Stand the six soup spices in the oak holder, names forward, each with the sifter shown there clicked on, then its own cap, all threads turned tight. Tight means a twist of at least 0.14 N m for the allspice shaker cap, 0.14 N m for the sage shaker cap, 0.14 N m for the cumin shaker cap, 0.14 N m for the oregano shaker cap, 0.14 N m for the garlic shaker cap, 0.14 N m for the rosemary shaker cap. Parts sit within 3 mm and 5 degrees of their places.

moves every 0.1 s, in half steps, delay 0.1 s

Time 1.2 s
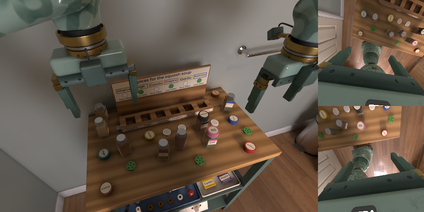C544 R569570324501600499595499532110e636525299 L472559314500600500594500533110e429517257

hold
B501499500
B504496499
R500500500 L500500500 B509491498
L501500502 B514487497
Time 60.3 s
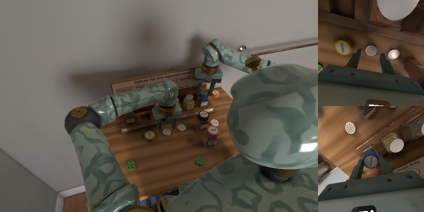C544 R554626402500600499401500511045e617587371 L507644365500600500596500527054e447584325

hold
R501498498500500500500
R501500498500478500500
R501498498500436500500e500494500
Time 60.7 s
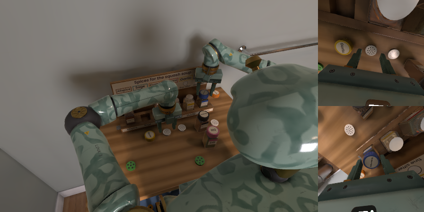C544 R554626402500600499401500514053e617587371 L507644365500600500596500527054e447584325

R500498500500404500500
R499500497500394500500
R501498498502394501500
R501498498501394503500
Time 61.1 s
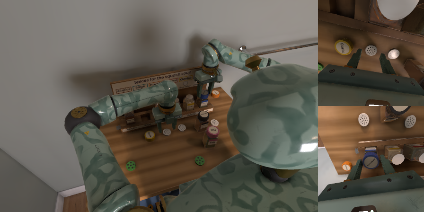C544 R553626402501600499414500450053e617584371 L507644365500600500596500527054e447584325

R500498500499394502500
R500500500500394500500
R500498500500394500500
R501498498500394500500
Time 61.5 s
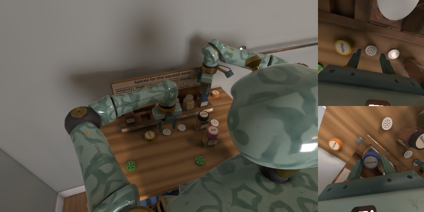C544 R554626402500600499473499404053e618580370 L507644365500600500596500527054e447584325

R501498498499394502500e501490498
R501498498499394502500
R501498498500394500500
R501498498500394500500
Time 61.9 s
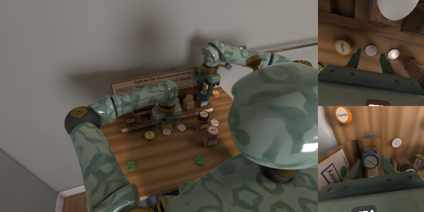C544 R554626402500600499547499412053e618577370 L507644365500600500596500527054e447583325

R500498500500394500500
R500498500499394502500
R501498498499392502500
R501498498501392503500
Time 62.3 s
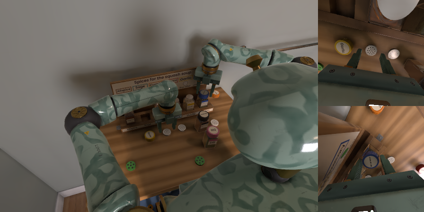C544 R554626402500600498595499469053e618573369 L507644365500600500596500527054e447583325

R501498498502416501500
R501498498500458500500
hold
R500500500
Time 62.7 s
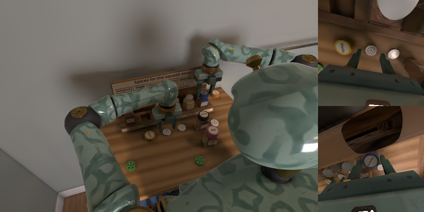C544 R554626402500600499599500517053e618571369 L507644365500600500596500527054e447583325

R500500500500502500486
hold
hold
hold
R501498498500524500491e501510503
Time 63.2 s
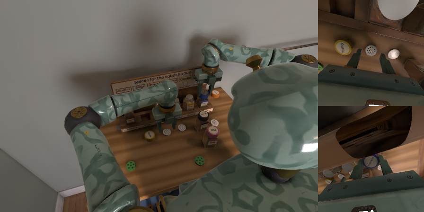C544 R554626402500600499599500516044e618571369 L507644365500600500596500527054e447583325

R501498498501566498500
R501500498501600498500
R501498498500612500500
R503498499500614500500
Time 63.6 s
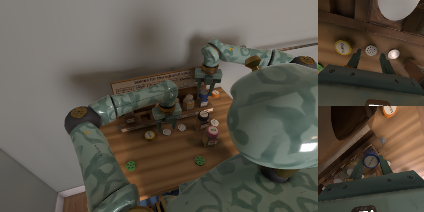C544 R553626402500600499597499476044e618573369 L507644365500600500596500527054e447583325

R503498499500614500500
R501500498499614497500
R501500498499614497500
R501498498499614497500e497522503
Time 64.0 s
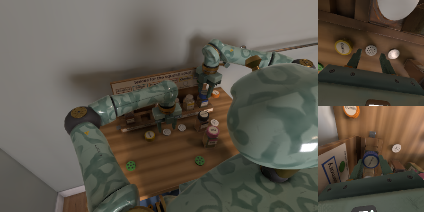C544 R554626402500600499549499413044e618576370 L507644365500600500596500527054e447583325

R501498496500614500500
R501498496500614500500
R501500498498612499500
R501500498498612499500
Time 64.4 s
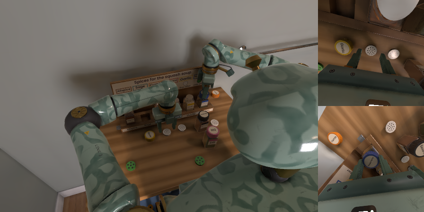C544 R554626402500600500469499405044e618580370 L507644365500600500596500527054e447583325

R499498497499614497500
R501500496499614497500
R501500496500614500500e495526502
R501498498500598500500
